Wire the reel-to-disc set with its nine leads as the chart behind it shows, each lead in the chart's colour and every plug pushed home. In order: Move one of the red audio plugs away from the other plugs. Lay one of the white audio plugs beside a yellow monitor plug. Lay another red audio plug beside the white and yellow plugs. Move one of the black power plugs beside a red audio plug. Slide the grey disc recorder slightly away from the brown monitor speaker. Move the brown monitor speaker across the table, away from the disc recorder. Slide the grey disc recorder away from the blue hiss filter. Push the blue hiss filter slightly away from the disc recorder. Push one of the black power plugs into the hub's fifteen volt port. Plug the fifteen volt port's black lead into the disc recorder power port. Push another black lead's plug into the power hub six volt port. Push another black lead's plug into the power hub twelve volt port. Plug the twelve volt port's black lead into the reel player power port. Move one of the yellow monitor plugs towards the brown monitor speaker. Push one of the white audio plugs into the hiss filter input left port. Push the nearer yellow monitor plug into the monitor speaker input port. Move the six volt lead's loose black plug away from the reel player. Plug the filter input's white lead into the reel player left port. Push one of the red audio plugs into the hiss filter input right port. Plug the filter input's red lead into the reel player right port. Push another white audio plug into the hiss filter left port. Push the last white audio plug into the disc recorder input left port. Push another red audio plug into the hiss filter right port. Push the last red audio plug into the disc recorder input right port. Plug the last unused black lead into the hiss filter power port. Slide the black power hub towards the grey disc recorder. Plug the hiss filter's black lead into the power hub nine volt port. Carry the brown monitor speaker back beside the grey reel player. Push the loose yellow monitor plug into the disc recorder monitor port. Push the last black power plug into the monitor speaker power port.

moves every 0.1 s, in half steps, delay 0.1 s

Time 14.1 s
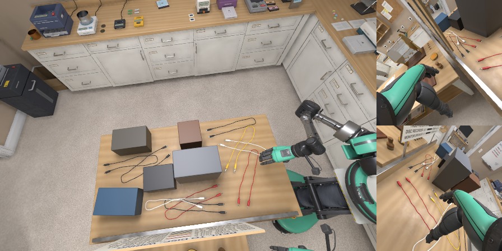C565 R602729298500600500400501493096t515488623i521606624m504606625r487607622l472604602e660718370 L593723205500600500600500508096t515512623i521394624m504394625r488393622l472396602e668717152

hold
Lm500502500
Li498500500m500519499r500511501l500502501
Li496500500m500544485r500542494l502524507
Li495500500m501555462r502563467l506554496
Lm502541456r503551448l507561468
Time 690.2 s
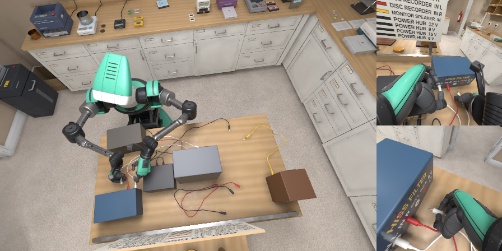C565 R384772279534587465406529482001t518535606i519556608m507546562r490543556l478542551e318725343 L412736282432571482474499596015t517474606i517432608m506457574r490460566l479461560e490730381

L457496401497508508500e426502432
L466498397497508508500e418510433
L474496396497508508500e406512434
L477496399496508506500e390510439
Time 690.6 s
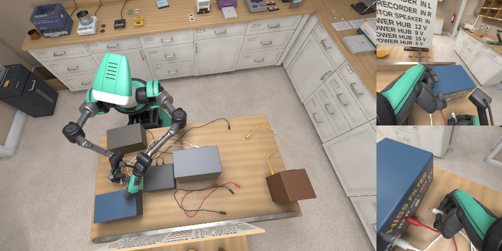C565 R384773279534587465406529482001t518535606i519556608m507546562r490543556l478542551e318725343 L404736261427568487481499598015t517474606i517432608m506457574r490460566l479461560e475730366

L482506414496506506500e393508451
L485518430496504506500
L491526456
L496524480498500501500
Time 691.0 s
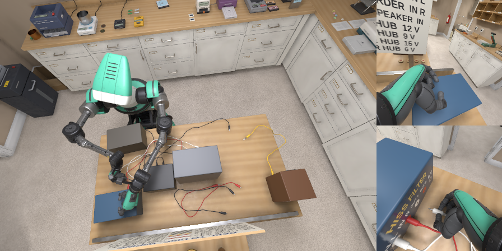C565 R384773279534587465406529482001t518535606i519556608m507546562r490543556l478542551e318725343 L400739245424564490486499599015t517474606i517432608m506457574r490460566l479461560e452732355

Rt502511494i502489494 L502514495
hold
hold
hold
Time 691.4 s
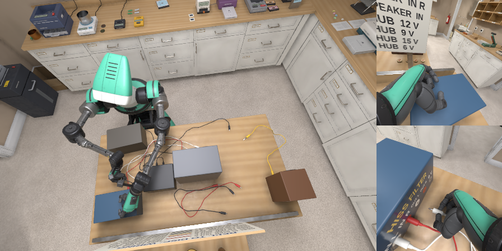C565 R384772279534587465406529482001t518535606i519556608m507546562r490543556l478542551e318725343 L400741244424564489486500599015t517474606i517432608m506457574r490460566l479461560e449734354

L500502500
L500506500
L501510502
L501512502
L501514502
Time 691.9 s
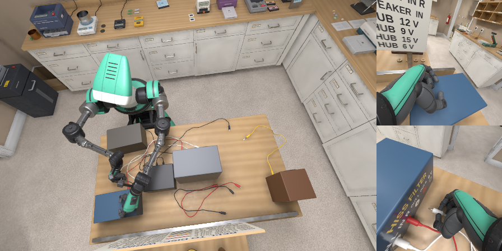C565 R384773279534587465406529482001t518535606i519556608m507546562r490543556l478542551e318725343 L399743244424564489486500599015t517474606i517432608m506457574r490460566l479461560e449734354

L500514500
L500514500
L500514500
L500518500
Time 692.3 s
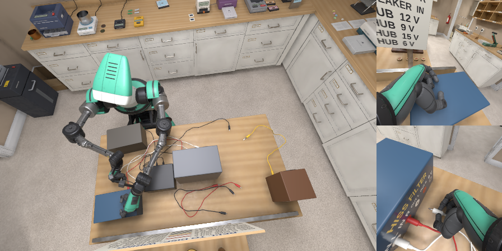C565 R384772279534587465406529482001t518535606i519556608m507546562r490543556l478542551e318725343 L400745244424564489486500599015t517474606i517432608m506457574r490460566l479461560e451736354

L498518501
L497520499l499500500
hold
hold
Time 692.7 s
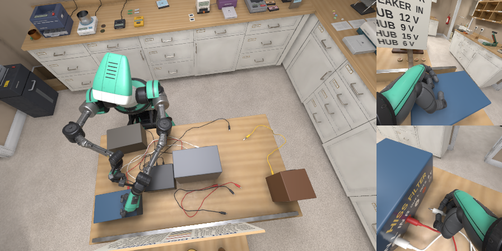C565 R384772280534587465406529482001t518535606i519556608m507546562r490543556l478542551e318725343 L400746244426566488486501599015t517474606i517432608m506457574r490460566l480461559e451736354

hold
R500500496 L497518499
R500500491503502501500 L497520499l498500500
R501500488 L497522499
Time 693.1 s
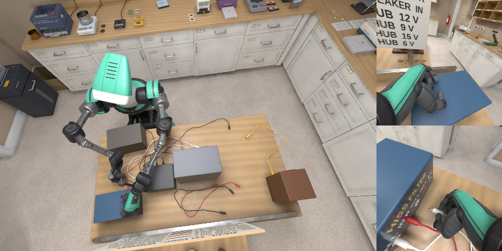C565 R384772279534587465406529482001t518535606i519556608m507546562r490543556l478542551e319725343 L400746244426566488486502599015t517474606i517432608m506457574r490460566l480461559e451736354

R503500488 L497522497
R503500486 Ll499499500
R502500484 Ll499499501
R500502485502502499500 L497522497
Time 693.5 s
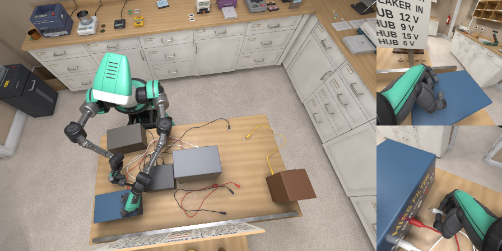C565 R384772277533588465406529483001t518535606i519556608m507546562r490543556l478542551e321725342 L400746244426566488486502599015t517474606i517432608m506457574r490460566l479461559e451737354

R501502487 L497524497
R503502486
R502500484503500501500 Ll499500501
R502500484
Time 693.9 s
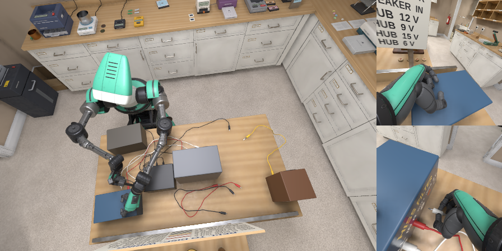C565 R384772275533588466406530484001t518535606i519556608m507546562r490543556l478542551e323726342 L400746244426566488486502599015t517474606i517432608m506457574r490460566l479461559e452737354

R502500484
R502502484500502500500
R503502486 Ll499500501
R503502486
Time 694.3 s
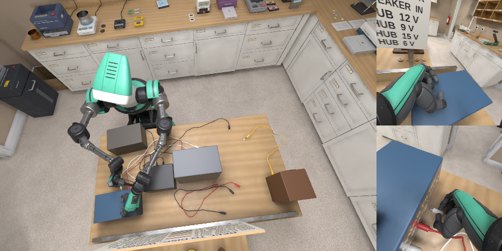C565 R385772272533588466406529485001t518535606i519556608m507546562r490543556l478542551e326727342 L400746244426567488486502599015t517474606i517432608m506457574r490460566l479461559e452737354

R501502488
R501502488
R501502488
R503502486
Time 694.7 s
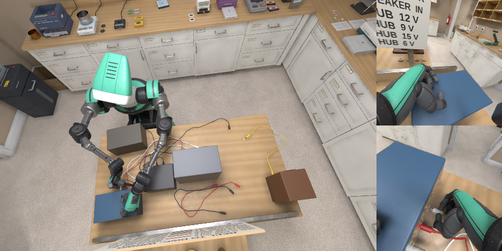C565 R385772270533588466406529485001t518535606i519556608m507546562r490543556l478542551e327727342 L400746244426567488486502599015t517474606i517432608m506457574r490460566l480461560e452737354

R503502486 L497526497l498500502
Rt502512494i502488493
R500504496t502515492i503486491
Rt502517490i502483488
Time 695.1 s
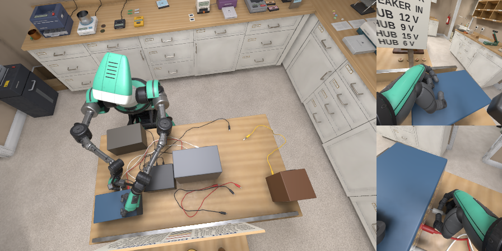C565 R385772269532588466405529486002t518535606i522557609m507546562r490543556l478542551e328727342 L400746244426567488486502599015t517474606i517432608m506457574r490460566l479461560e452737354

Rt502517490i500482487
R501502497t503518489i503481487 Ll498499501
Rt503518490i504482488
hold
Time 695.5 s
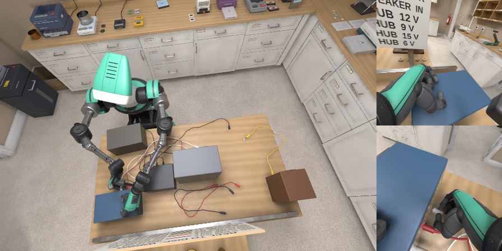C565 R385772269533588466406529485001t518535606i518556608m507546562r490543556l478542551e328727342 L400746244426567488485502599015t517474606i517432608m506457574r490460566l479461560e452737354

Rt503519489i504482487
R498502496t503521487i505479485 Ll498500501
R499502494502498499500t504524484i506478482
R500502489500500500500t504525483i506477481
R501504487500502500500t503521487i505480485r500500499l500500499
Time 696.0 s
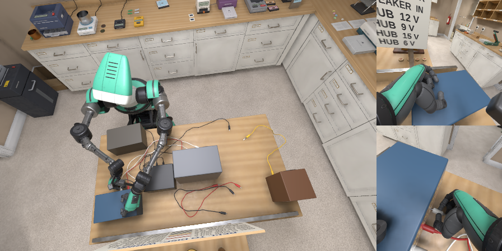C565 R385772269533588467406530485000t518535606i518556608m507546562r490543556l478542551e328727342 L400747244426567488485502599015t517474606i517432608m506457574r490460566l478461560e452737354

R502504484500504500500t503516491i504483489m500500499 L496526495
R503504481500506500500t503518490i504482488
R504504479500506500500t505520488i505480486m500499500
R505506476500506500500t505522486i505478483m500500501 L495528493
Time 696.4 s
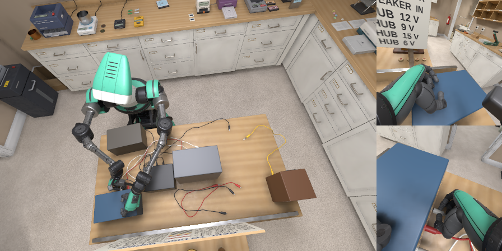C565 R386772268532588466405529488000t516536606i518557608m507546561r490543555l478542550e331728342 L400747245426566488485502599015t517474606i517432608m506457574r490460566l478461560e452737354

R504506474500504500500t506524484i506477481l500500501
Ll499501500
Rt506524484i506477482
R503506481t506524484 L495530493
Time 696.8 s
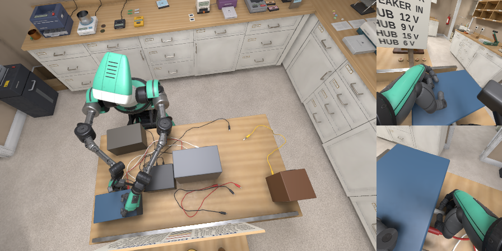C565 R386772267531588465405529490000t515536605i518557608m507545562r490543555l478542551e334729342 L400747245426567488486502599015t517474606i517432608m506457574r490460566l478461560e452737354

hold
hold
R499504492500496500500t506522486i505478484 L495520493t500501500i500499499
R497504499500492500500t502510495i502489494 L495510493t500502500l499500499
R498504501t499500500i500499500 L498494501i500499500
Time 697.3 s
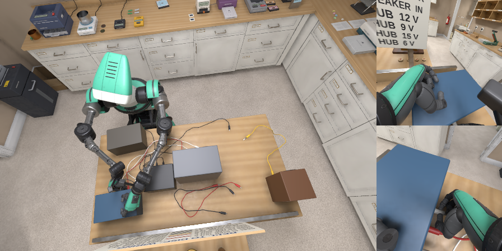C565 R386772267531588465405529489000t515536606i518557608m507545562r490543555l478542551e333728342 L400747245426567488486502599015t517474606i517432608m506457574r490460566l478461560e452737354

R498502501t499499500i500501500 L501478513502498505500l498500500
R501498506t500499500i500502500 L511472541502494504500
R499490513t500498500i500502500 L518478571502492499500l501500500
R500476524500496500500t500496499i500503499 L524492594503492497500e612488556
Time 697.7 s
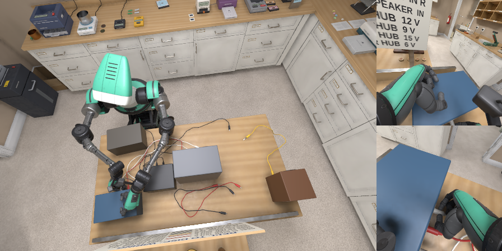C565 R386772267532588466405529487003t515534606i518559609m507545562r490543555l478542551e330728342 L401743247425566488484500599017t517476606i517431608m506457574r490460566l477462560e458736356

R500462530501494502500t501491501i499510499m500499505r500498504l501498502 L525496607502492495500e605482565
R506444528499488503500t502494501i499510498m500498507r500499503l501497504 L532500613504490494500
R512432519496480506500i499506500m500498507r500498507l500499504 L537504610504490494500
R519422509494470507500i499500500m500500506r500499503l500499503 L549506601504492494500
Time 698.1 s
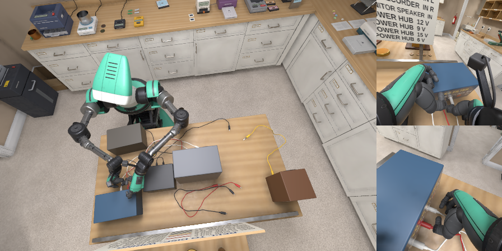C565 R386764272533589467406528482014t516527606i517568608m507544567r490542558l478540553e327724343 L406741268429568483477500597017t517476606i517431608m506457574r490460566l478461560e480733369

R526420504494466507500m500500505r500497504e511460515 L559506594503492492500
R538432503492466508500i500499500r500499503l501500502 L565506594503492492500
R549450507492466508500r500499503l501500502 L567504593506492493500
R548476505493472505500 L569506592506490493500
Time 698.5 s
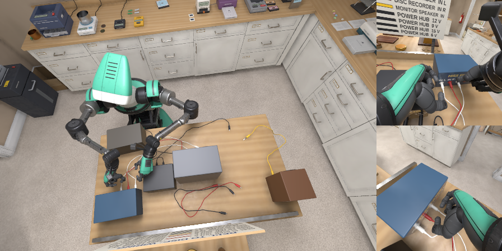C565 R391748274535589471411522460014t517526607i517568608m507543574r490539563l478539556e329716346 L417742288433571478470500595017t517476606i517431608m506457574r490460566l478461560e495733386

R538492503495482502500r500500502l500500502 L570504590503490492500
R523500503496490502500r500501501l500500502 L567504588503492492500
L568504590506492493500
R500500500 L568504590506490493500
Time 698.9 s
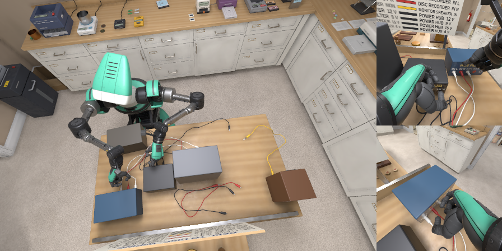C565 R400745275537589473417518447014t517527607i517568608m507543574r490540566l479539559e333715347 L432743307438574475463500593017t517476606i517431608m506457574r490460566l478461560e504737405

L568504590506490493500
L568504590506492493500
R500500500 L568502590504492494500e499534603
L568504590504490494500e490542601
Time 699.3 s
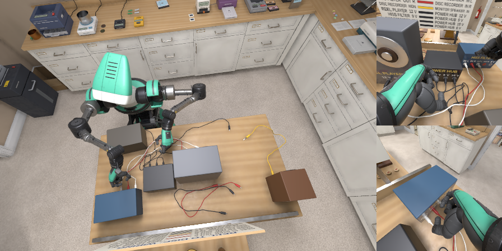C565 R400745275537589473418518446014t517527607i517568608m507543574r490540566l479539559e333715347 L446744326443577473456499590017t517476606i517431608m506457574r490460566l478461560e507741427

L568504590506490493500
L570502590506492493500
L568502590506492493500
L568502590506490493500e460546583
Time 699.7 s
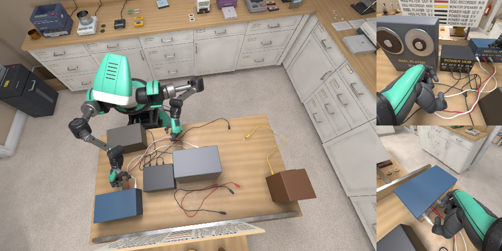C565 R400745275537589473418518446014t517527607i517568608m507543574r490540566l479539559e333716346 L460745345448580470449499586017t517476606i517431608m506457574r490460566l478461560e503750448

L570502590506490493500e455550572
L570504590506492493500e452552565
L568502590507492495500e451546558
Re498498501 L568502590507490495500e452538550
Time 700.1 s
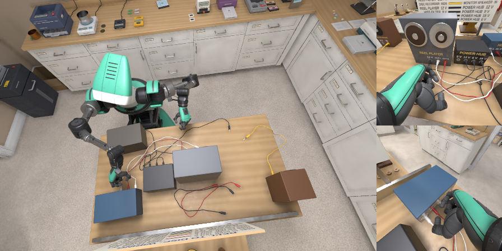C565 R400745275537589473418518446014t517527607i517568608m507543574r490540566l479539559e333716346 L476746366454583469442499582017t517476606i517431608m506457574r490460566l478461560e490763468

L568500590507490495500e454538540
L566498591504490494500
L559500590505492496500
L547498573505494496500
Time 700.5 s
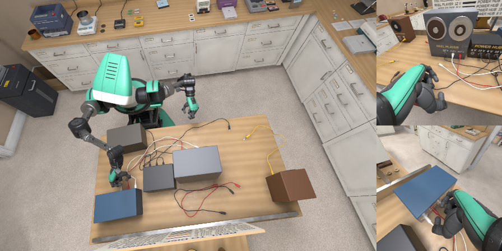C565 R400745275537589473418518446014t517527607i517568608m507543574r490540566l479539559e333715347 L488747383459585468437498577017t517476606i517431608m506457574r490460566l478461560e483769474

L533498551505496496500
L518500527
L507500510
hold
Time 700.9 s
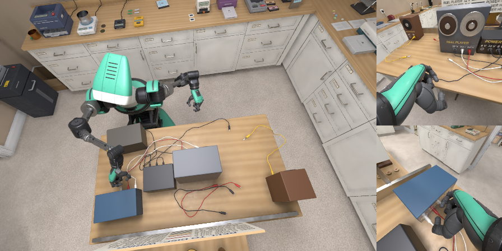C565 R400745275537589473418518446014t517527607i517568608m507543574r490540566l479539559e333715347 L495747394462587469434498575017t517476606i517431608m506457574r490460566l478461560e478771477

hold
hold
B499502500
B496506500
B492511500
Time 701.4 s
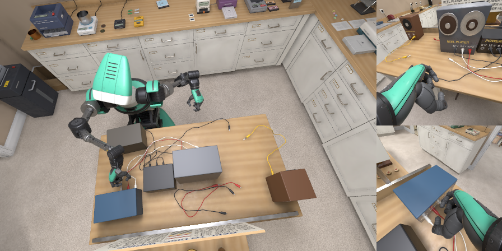C565 R400745275537589473418518446014t517527607i517568608m507543574r490540566l479539559e333715347 L495747394462587469434498575017t517476606i517431608m506457574r490460566l478461560e478771478

B489516500
B486520500
B483524500
B480528500
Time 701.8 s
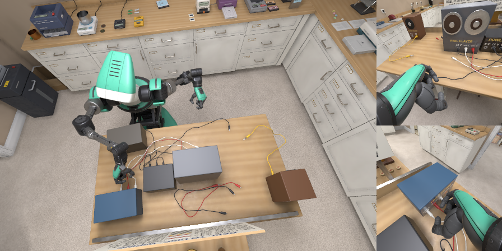C565 R406745280537589473418518446014t517527607i517568608m507543574r490540566l479539559e339715352 L501747399462587469434498575017t517476606i517431608m506457574r490460566l478461560e484771482

B477532499
B475536499
B473539500
B471541500
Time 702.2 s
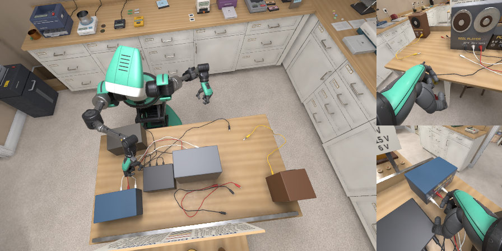C565 R417745290537589473418518446014t517527607i517568608m507543574r490540566l479539559e351715362 L513747410462587469434498575017t517476606i517431608m506457574r490460566l478461560e496771493

B470542500
B469544500
B468545500
B468545499
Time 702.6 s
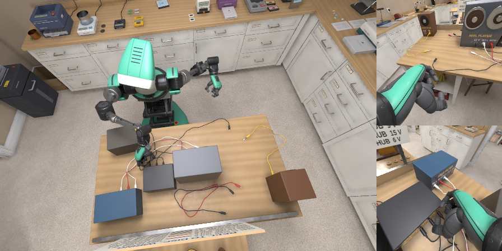C565 R434745304537589473418518446014t517527607i517568608m507543574r490540566l479539559e367715376 L529747424462587469434498575017t517476606i517431608m506457574r490460566l478461560e512771507

B469545500
B469544500
B470543500
B471541499
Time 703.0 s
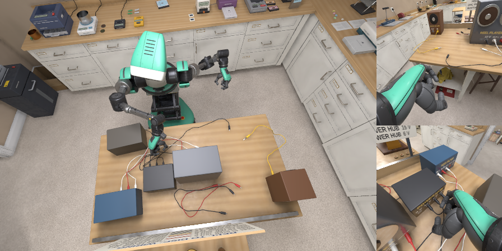C565 R451745320537589473417518446014t517527607i517568608m507543574r490540566l479539559e384715392 L547747439462587469434498575017t517476606i517431608m506457574r490460566l478461560e529771522

B473539499
B474536500
B477533500
B479529500
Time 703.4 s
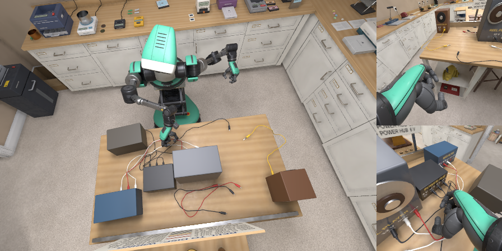C565 R468745334537589473417518447014t517527607i517568608m507543574r490540566l479539559e402715408 L563747454462587469434498575017t517476606i517431608m506457574r490460566l478461560e547771538

B482525500
B485521500
B489516500
B492511500
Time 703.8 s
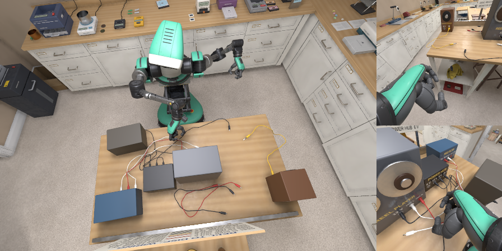C565 R477745343537589473417518447014t517527607i517568608m507543574r490540566l479539559e410715415 L573747462462587469434498575017t517476606i517431608m506457574r490460566l478461560e556771545

B495507500
L497498499
hold
hold
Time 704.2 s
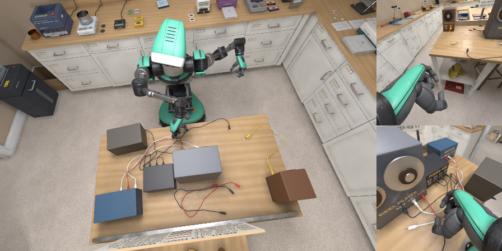C565 R479745344537589473417518447014t517527607i517568608m507543574r490540566l479539559e412715416 L575747464462587469434498575017t517476606i517431608m506457574r490460566l478461560e557771547

hold
hold
R510498498498496501500
R521500493496490502500
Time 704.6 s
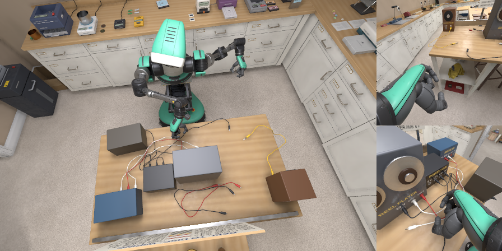C565 R479745344537589473417518447014t517527607i517568608m507543574r490540566l479539559e412715416 L575747464462587469434498575017t517476606i517431608m506457574r490460566l478461560e557771547

R536502488495482502500
R546506484493476503500
R546520484490470502500
R537536486488468503500
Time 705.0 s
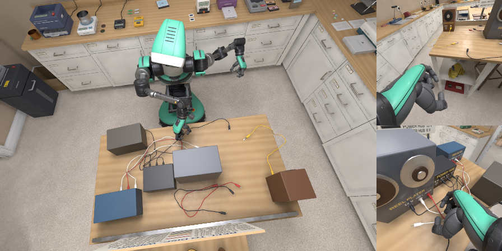C565 R487746342539589475426514435014t517527607i517568608m507543574r490540566l479539559e417718416 L575747464462587469434498575017t517476606i517431608m506457574r490460566l478461560e557771547

R525552487488468503500
R519562488490470502500e473524488
R518566490489468500500
R518564492489468500500
